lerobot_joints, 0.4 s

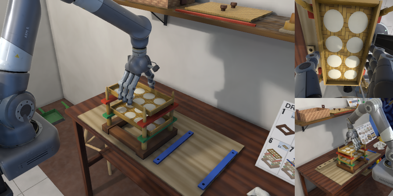R joints -20 22 -37 106 -4 68 140, 552 -94 247, -2 0 -100, -100 3 2, 146, tips 0 -85 177, 30 84 179, 0 84 179, -30 84 179. Torso joints 752. Camera -133 -742 786, 64 56 -52, 66 -75 2
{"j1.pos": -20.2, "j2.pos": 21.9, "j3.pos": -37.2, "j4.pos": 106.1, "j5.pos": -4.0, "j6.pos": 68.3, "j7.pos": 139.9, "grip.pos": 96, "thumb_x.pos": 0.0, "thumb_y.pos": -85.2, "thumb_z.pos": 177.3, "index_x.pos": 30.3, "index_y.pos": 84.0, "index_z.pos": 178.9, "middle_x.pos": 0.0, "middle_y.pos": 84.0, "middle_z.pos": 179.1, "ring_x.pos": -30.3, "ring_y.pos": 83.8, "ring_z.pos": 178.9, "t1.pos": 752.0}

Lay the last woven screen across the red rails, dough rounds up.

{"j1.pos": -19.5, "j2.pos": 23.8, "j3.pos": -36.5, "j4.pos": 107.7, "j5.pos": -1.0, "j6.pos": 64.3, "j7.pos": 139.8, "grip.pos": 86, "thumb_x.pos": 0.0, "thumb_y.pos": -74.7, "thumb_z.pos": 180.2, "index_x.pos": 30.3, "index_y.pos": 78.6, "index_z.pos": 180.1, "middle_x.pos": 0.0, "middle_y.pos": 79.0, "middle_z.pos": 180.7, "ring_x.pos": -30.3, "ring_y.pos": 78.9, "ring_z.pos": 180.3, "t1.pos": 752.2}
